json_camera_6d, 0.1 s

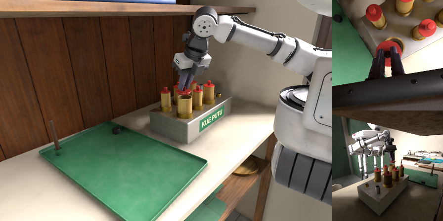R 63 -85 726, -19 68 70, 86 -23 46, 12. Base. Camera 420, -3 -92 -40
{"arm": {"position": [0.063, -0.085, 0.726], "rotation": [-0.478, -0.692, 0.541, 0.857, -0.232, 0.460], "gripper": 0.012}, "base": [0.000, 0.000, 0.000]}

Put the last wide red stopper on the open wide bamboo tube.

{"arm": {"position": [0.063, -0.085, 0.730], "rotation": [-0.478, -0.692, 0.541, 0.857, -0.231, 0.460], "gripper": 0.000}, "base": [0.000, 0.000, 0.000]}
